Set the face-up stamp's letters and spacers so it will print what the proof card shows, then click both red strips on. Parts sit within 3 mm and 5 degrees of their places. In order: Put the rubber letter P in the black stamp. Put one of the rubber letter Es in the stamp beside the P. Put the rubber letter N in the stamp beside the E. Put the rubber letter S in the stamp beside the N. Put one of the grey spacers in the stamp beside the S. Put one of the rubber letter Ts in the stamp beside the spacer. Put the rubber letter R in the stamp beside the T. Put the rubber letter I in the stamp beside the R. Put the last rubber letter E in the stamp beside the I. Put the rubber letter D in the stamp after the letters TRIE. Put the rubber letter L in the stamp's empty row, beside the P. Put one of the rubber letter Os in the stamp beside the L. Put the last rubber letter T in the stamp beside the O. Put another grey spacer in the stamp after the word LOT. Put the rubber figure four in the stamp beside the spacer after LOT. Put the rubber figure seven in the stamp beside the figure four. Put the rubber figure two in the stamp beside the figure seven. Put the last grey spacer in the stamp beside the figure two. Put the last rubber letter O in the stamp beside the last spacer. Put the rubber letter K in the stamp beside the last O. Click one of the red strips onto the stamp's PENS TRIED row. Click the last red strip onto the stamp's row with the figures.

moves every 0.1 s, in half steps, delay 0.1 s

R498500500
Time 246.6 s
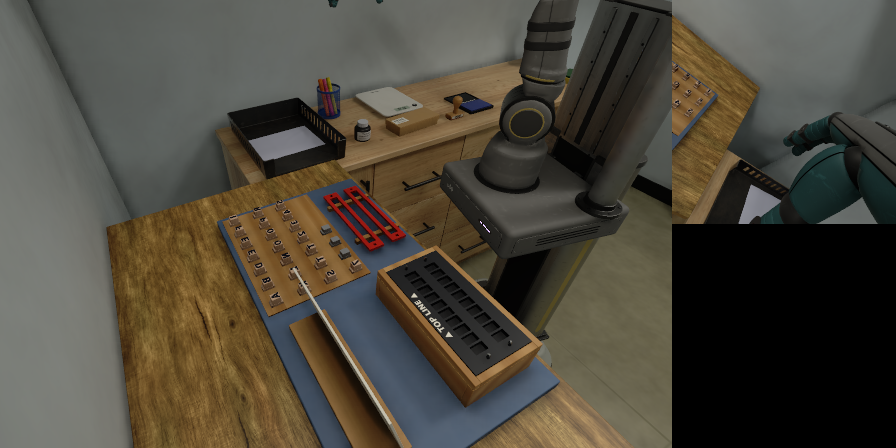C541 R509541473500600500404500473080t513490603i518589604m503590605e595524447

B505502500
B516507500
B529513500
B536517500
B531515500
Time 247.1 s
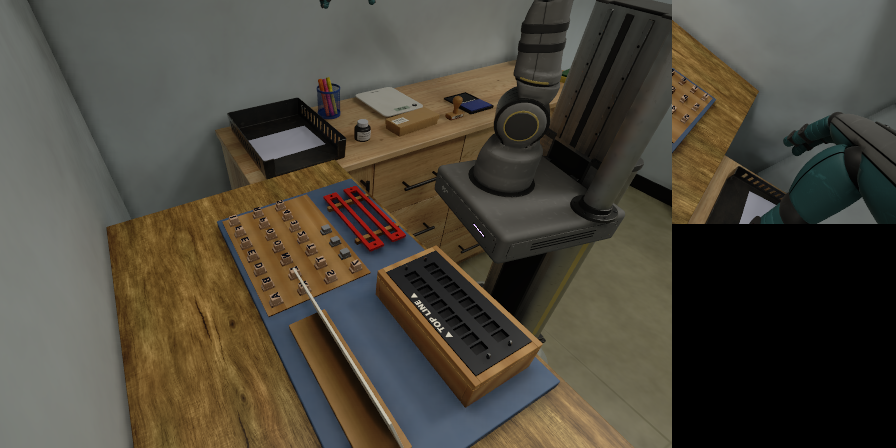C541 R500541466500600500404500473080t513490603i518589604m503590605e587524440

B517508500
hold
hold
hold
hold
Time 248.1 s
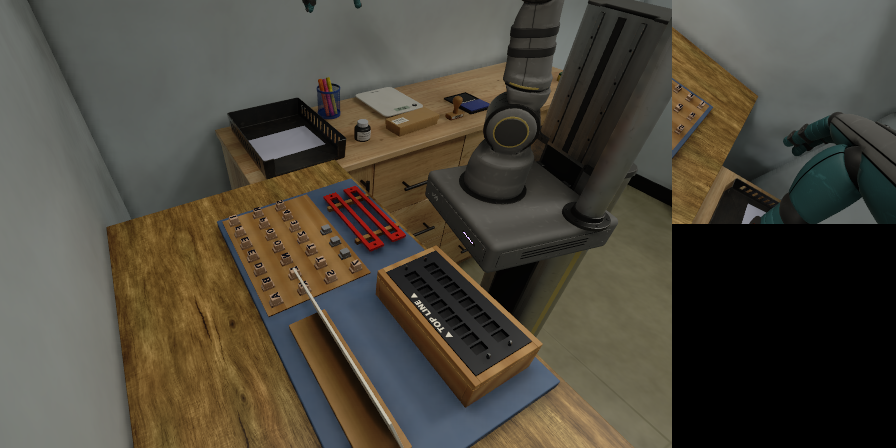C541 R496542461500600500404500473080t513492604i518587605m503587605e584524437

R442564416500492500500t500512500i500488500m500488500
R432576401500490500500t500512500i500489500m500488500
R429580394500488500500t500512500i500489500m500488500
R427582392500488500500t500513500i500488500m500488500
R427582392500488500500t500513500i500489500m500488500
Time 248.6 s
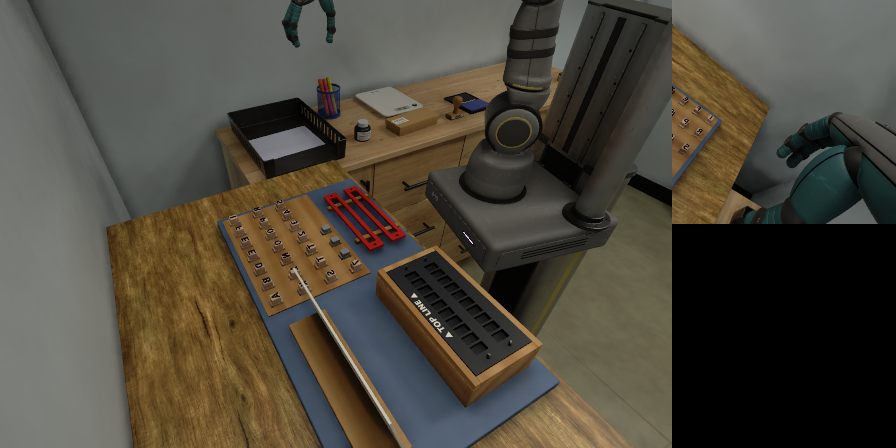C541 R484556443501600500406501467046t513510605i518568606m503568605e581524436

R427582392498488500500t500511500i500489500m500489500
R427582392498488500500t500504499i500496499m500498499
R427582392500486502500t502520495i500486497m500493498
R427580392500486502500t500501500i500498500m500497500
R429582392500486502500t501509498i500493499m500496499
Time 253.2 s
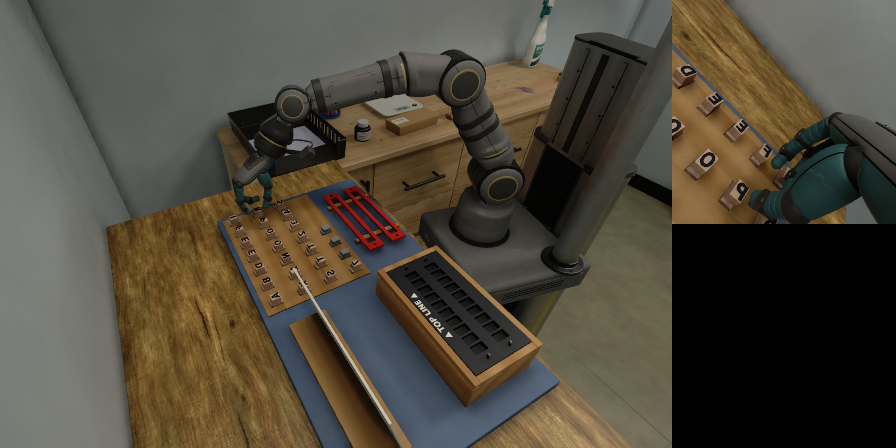C541 R457619402500600500413500451010t518520605i518558605m505528586e555566432

Rm500498491
Rm500500492
Rm500501492
Rm500502492
hold
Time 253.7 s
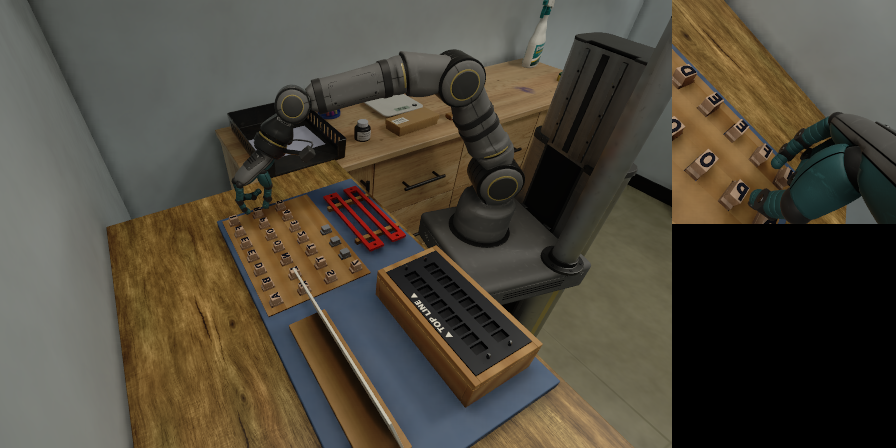C541 R457619402500600500413500451009t518520605i518558605m504527572e555566432

hold
hold
R510522500500502500500
R518542501500504498500
R518554501
R512548500
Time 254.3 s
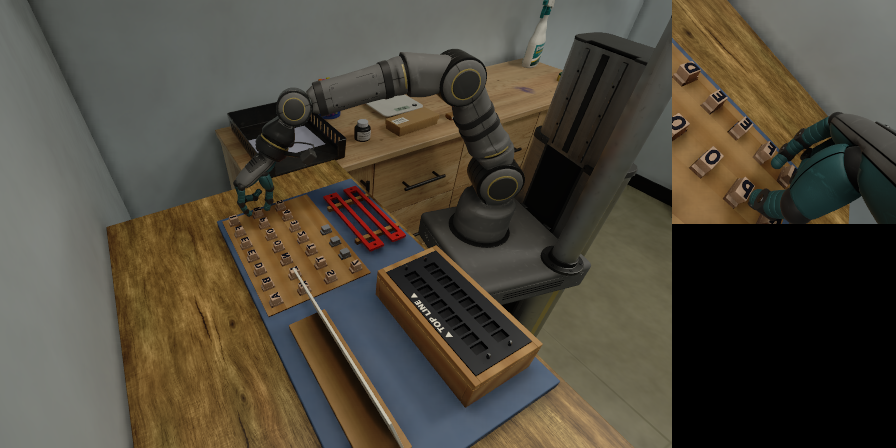C541 R458623402500600500412500452010t518520605i518558605m504528569e556565432

R504532501
hold
hold
R500502500
hold
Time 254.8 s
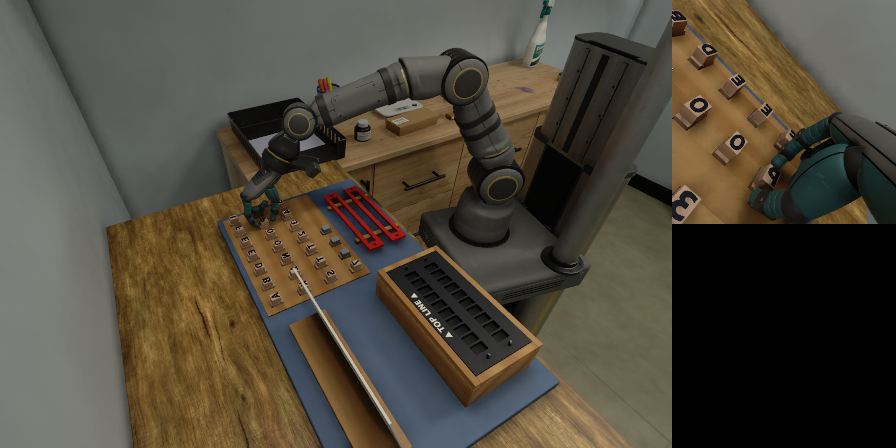C541 R459628402501600500412501453010t518520605i518558605m504528569e556565432

hold
hold
hold
Rt500507500i500493500
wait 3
Ri500498500
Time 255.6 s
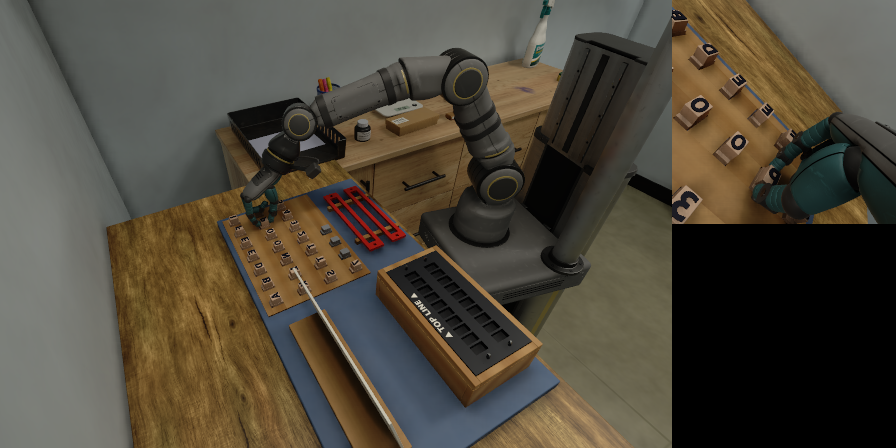C541 R459628402501600500412501453002t518526605i518552606m504528569e556565432

Rt500503499i500497499
Rt500504499i500496499
Ri500495498
Rt500505499i500494498
Rt500505498
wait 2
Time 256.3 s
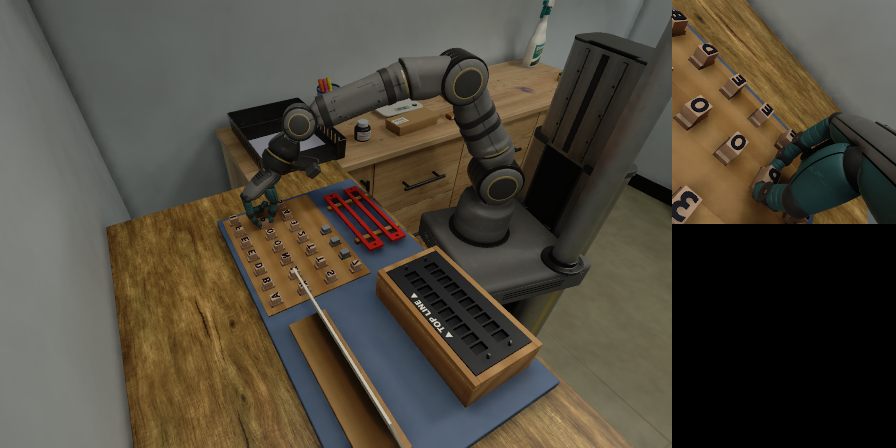C541 R459628402501600500412501453001t518526605i518551605m504528569e556565432

R500480500
R504460497
R522438484500500502500
R546430469501500504500
R577436446503500506500
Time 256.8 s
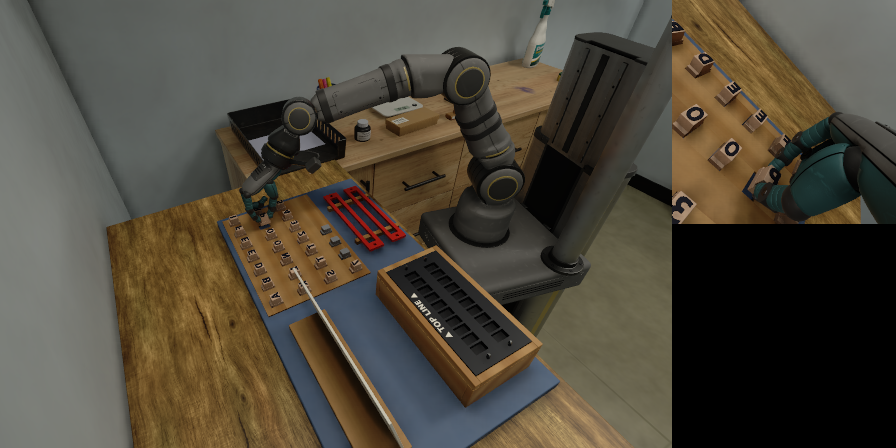C541 R460623401500600500412500453001t518526604i518551605m504528569e559564431

R600450430503500506500
R617462419503500506500
R622468414503500506500
R624470414
R624472412505498503500
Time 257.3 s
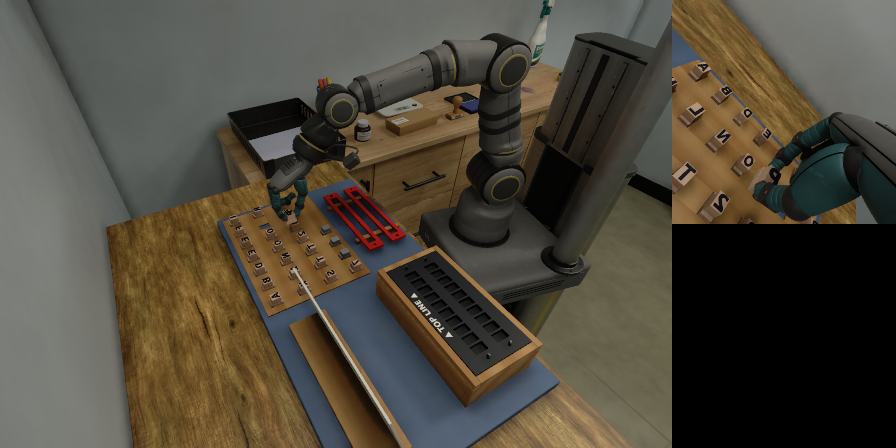C541 R480613387496600502412497453001t518526604i518551605m504528569e578558430

R624472414505498503500
R624472414505498503500
R624472414505500503500
R624472412503500506500
R624474412503500506500
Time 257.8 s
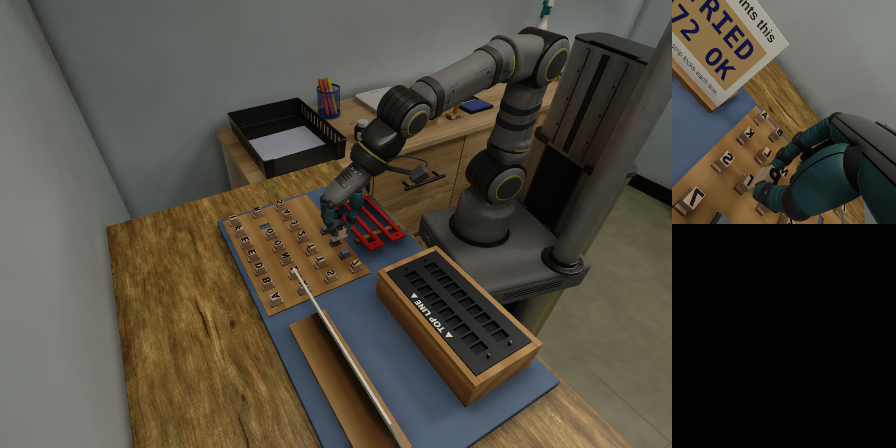C541 R504608371493600505412496452001t518526604i518551605m504528569e592557432

R622480414503500506500
R611492422
R595504435503500504500
R564518456503498504500
R537528476503498506500
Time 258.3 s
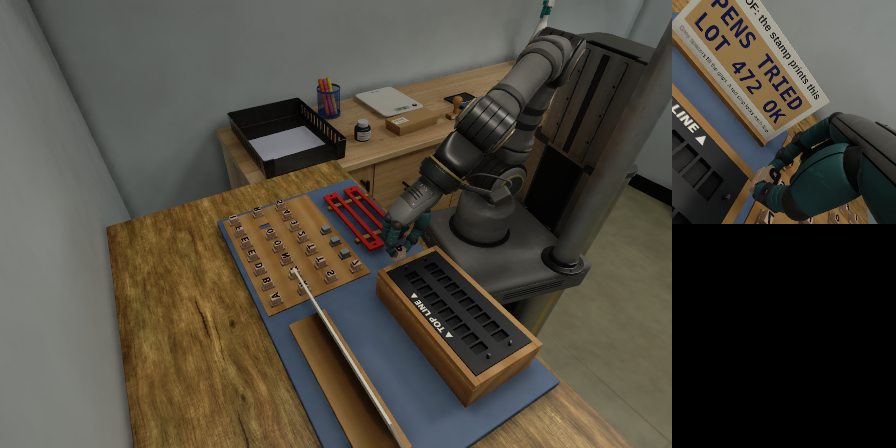C541 R526606355489599507413493452001t518526604i518551605m504528569e597557432

R513528492
R504522497
R498512500
hold
hold
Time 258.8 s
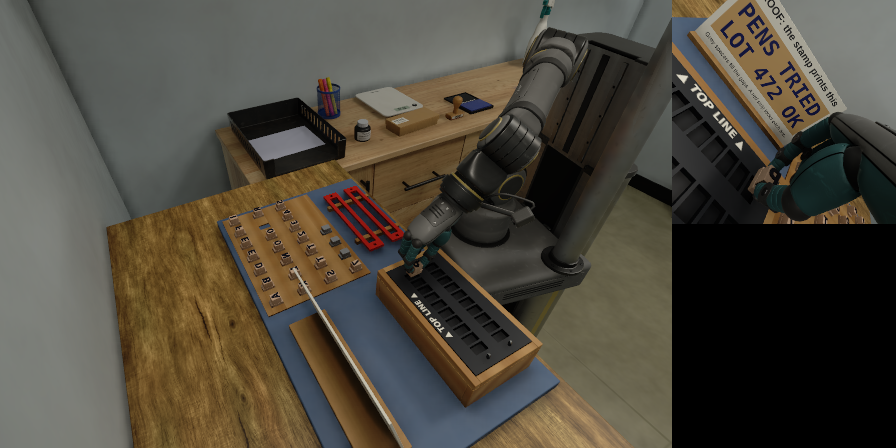C541 R529610353486599508413492451001t518526604i518551605m504528569e597557432

hold
R498500502
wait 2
R499506504500504502500
R499512506501508504500
R499514506
R499512504
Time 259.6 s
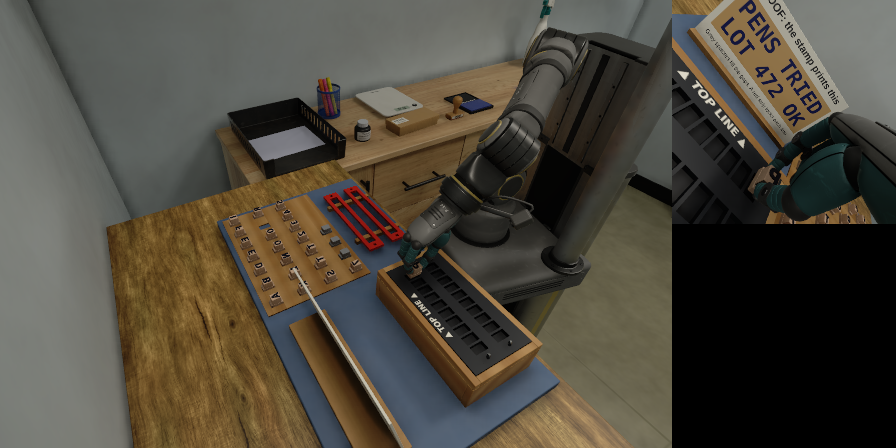C541 R529611354486599508412491453001t518526604i518551605m504528569e598557431

hold
R500504500498500498500
R500504500495500493500
R496504503490500485500
R493508505486500478500
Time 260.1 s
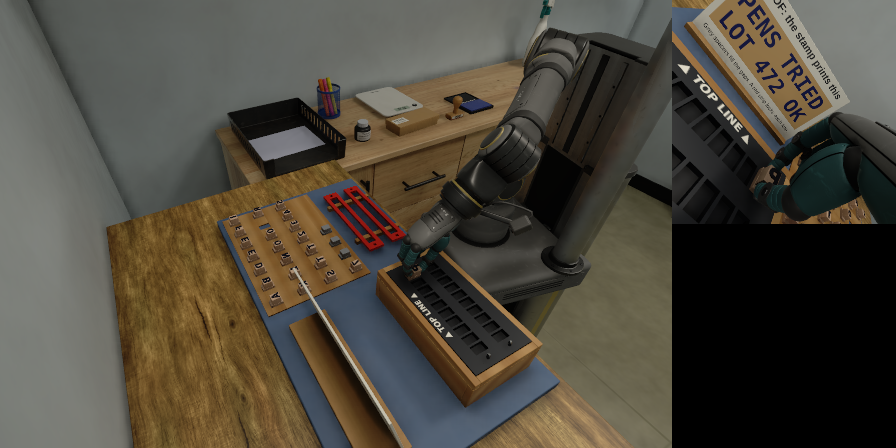C541 R530613354486599507412491454001t518526604i518551605m504528569e598557432

R491510505486500476500
R493508505489500481500
hold
hold
hold
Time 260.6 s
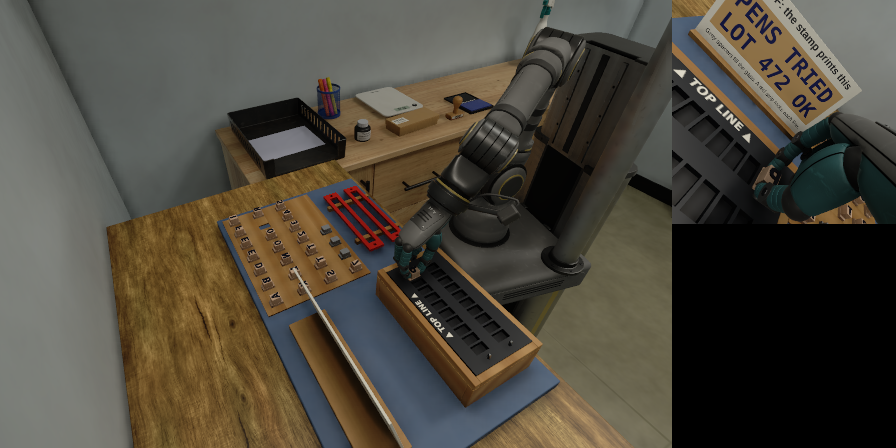C541 R529614354498600500411499455001t518526604i518551605m504528569e597557432

hold
Rt503495500i500507500
Rt505490500i500512499
Rt507487499i500512498
Rt502493500i500508500
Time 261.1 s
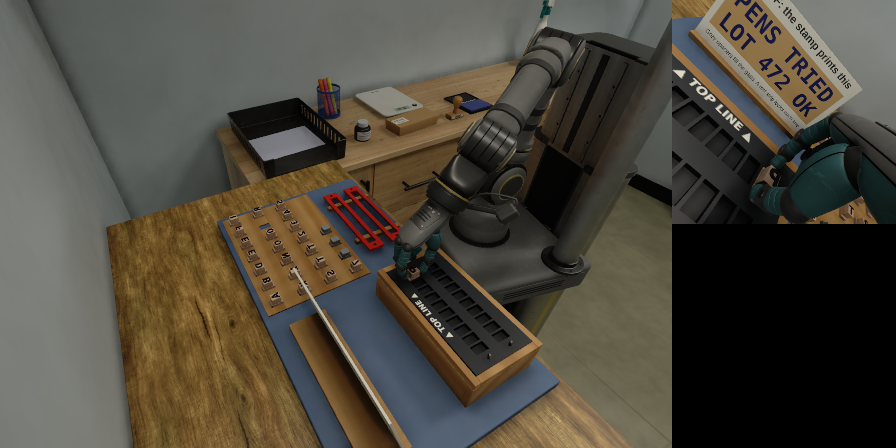C541 R529614354499600500411499455013t522519604i518560604m504528569e597557432

Rt498500500i500500501
Rt495504501i500496501
Ri500495501
hold
Ri500498500
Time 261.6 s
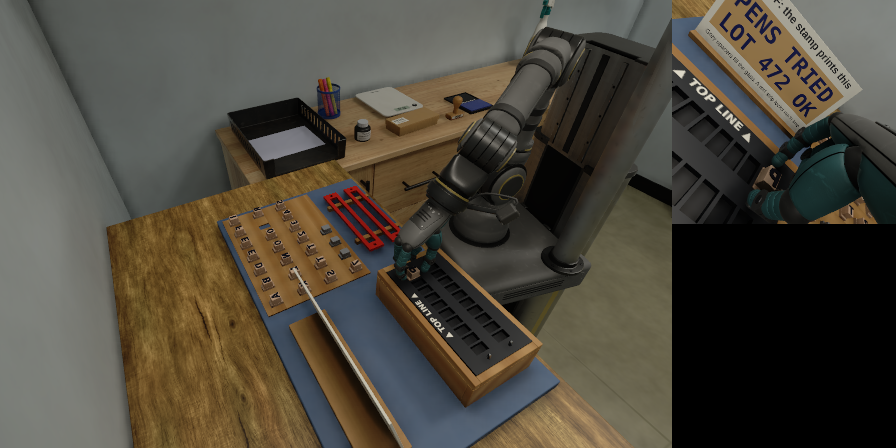C541 R529614354499600500411499455011t519519605i518559606m504528569e597557432

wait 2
R494484503
R487468506
R458464515
R423472526
R390490537
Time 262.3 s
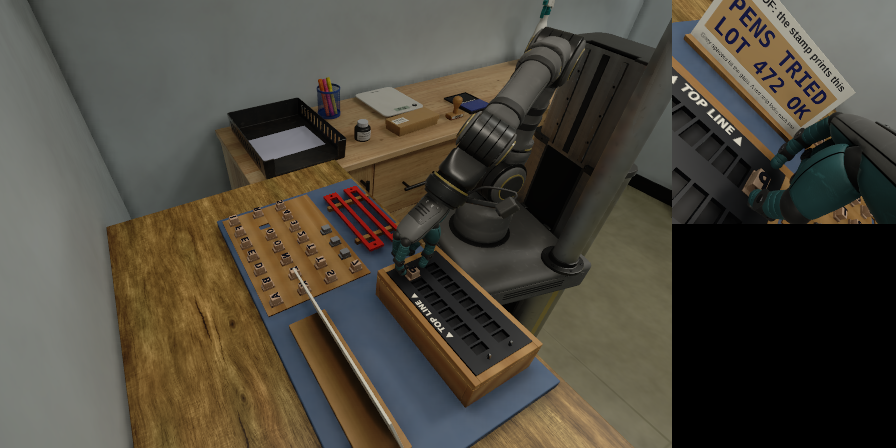C541 R526610355499600500411499454010t518520605i518557605m504528569e595557432

R371504544500498498500
R364514548
R362522550
R362524550
R362526550
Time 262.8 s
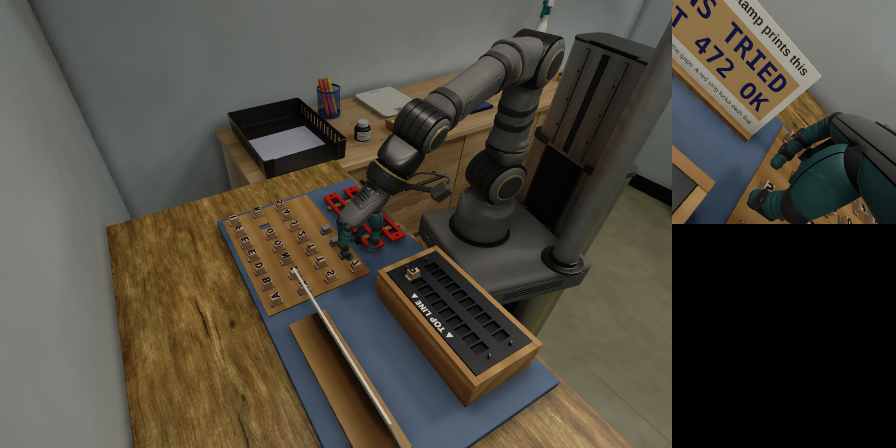C541 R502611363500600500411500454010t518520605i518558605m504528569e582557428

R362526550
R362526550
R364526549500498500500
R366526547
R375526544
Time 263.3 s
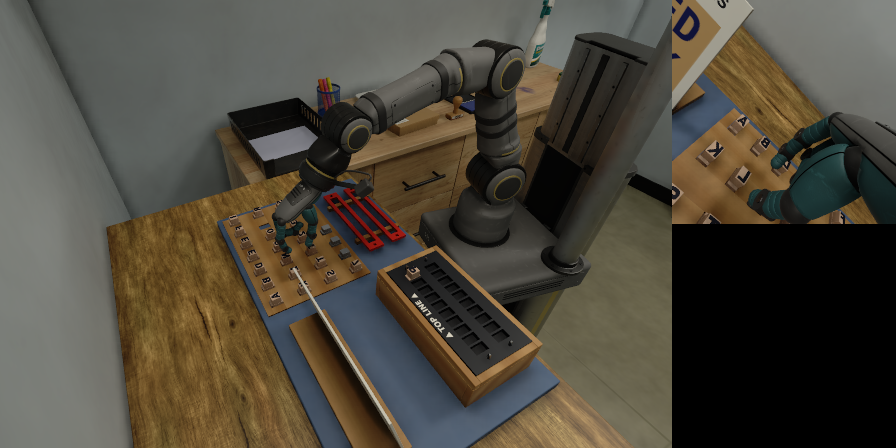C541 R476616372500600500412500453010t518520605i518558605m504528569e563562426

R391526539
R419528529
R448530520500498502500
R473526510
R488520504
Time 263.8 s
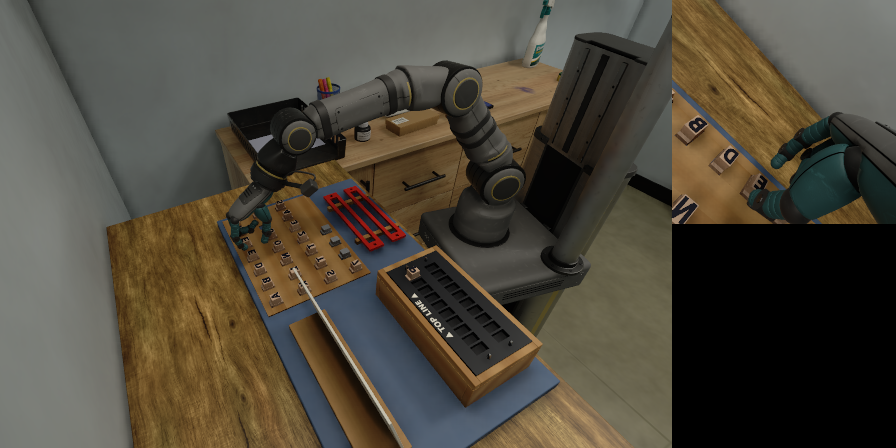C541 R458622378501600500412501452010t518520605i518558605m504528569e550570425

R496512501500500500500
hold
hold
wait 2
R500514500500498500500
R500526500500496500500
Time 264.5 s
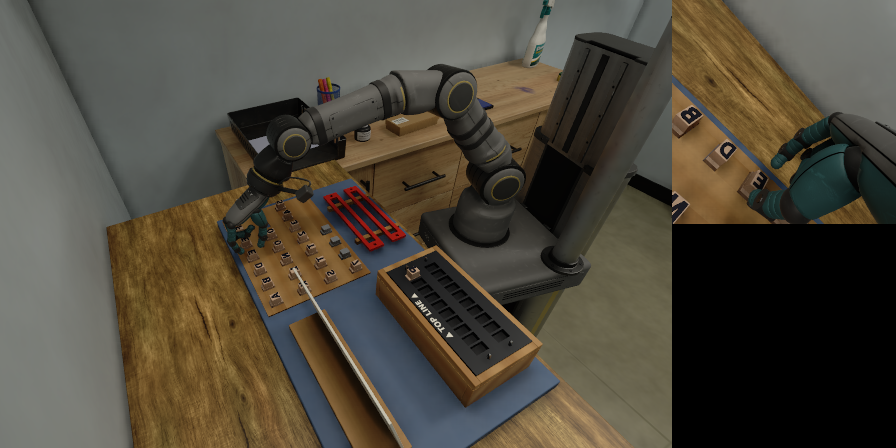C541 R457624378500600500412500452010t518520605i518558605m504528569e550570425

R500528500
hold
R500506502498498500500
R500502502
hold
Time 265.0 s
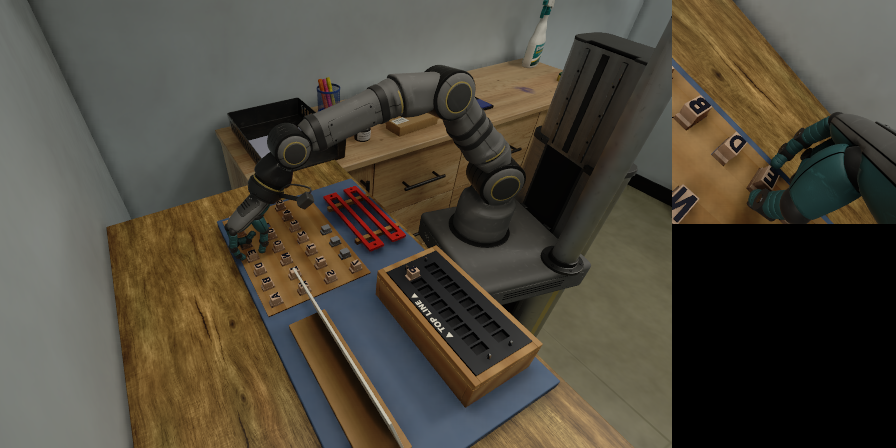C541 R457628378500600500413500450010t518520605i518558605m504528569e549570426

R500500502500500500500
Rt500507500i500494500
hold
hold
hold
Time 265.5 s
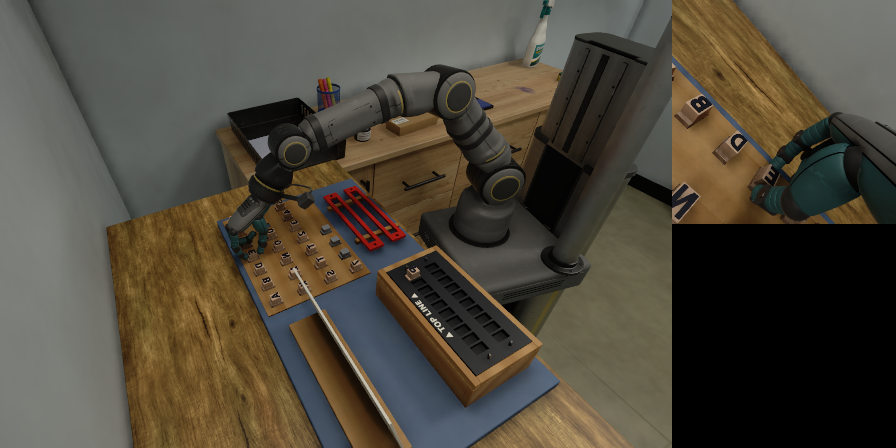C541 R457628378500600500413500450002t518525605i518553605m504528569e549570426

Rt499502500i500498500
Rt499503500i499497500
Rt498504499i499496500
Rt499505499i499495499
Rt499505498i499494498
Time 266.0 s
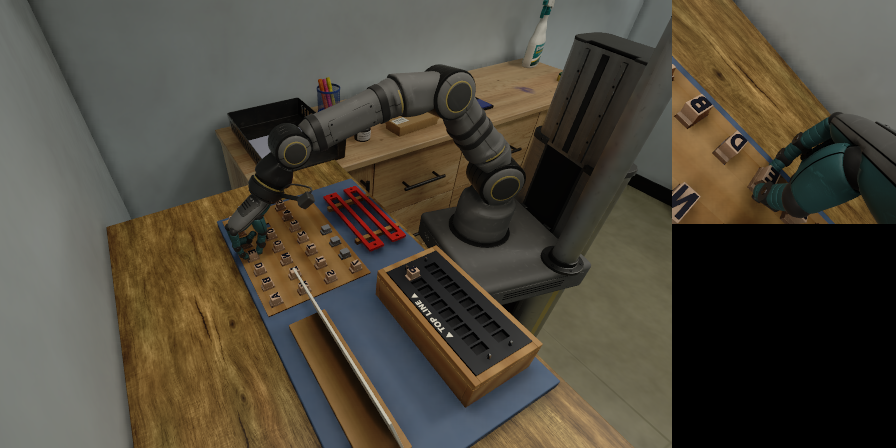C541 R457628378500600500413500450001t517526605i517552606m504528569e549570426

Rt500505498i500494498
hold
hold
R500480500
R504462499
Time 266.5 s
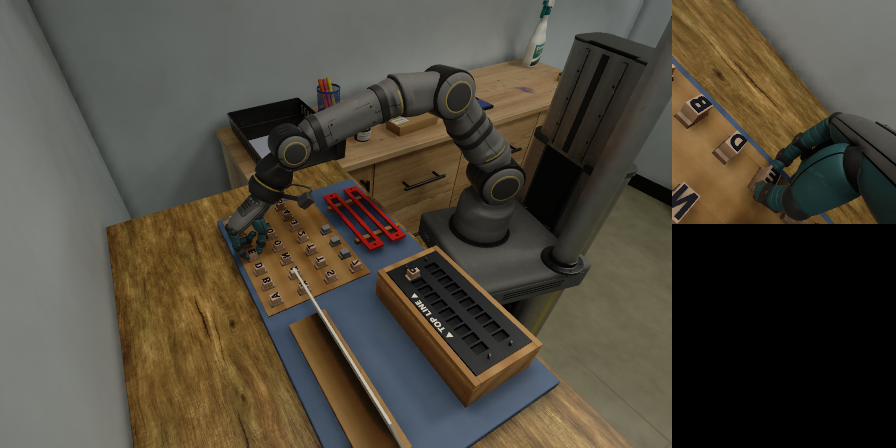C541 R457628378500600500413500450001t517526604i517551606m504528569e549570426

R521438493500500502500
R546428483503500504500
R578434470503500506500
R605446459503502506500
R622460453503502506500
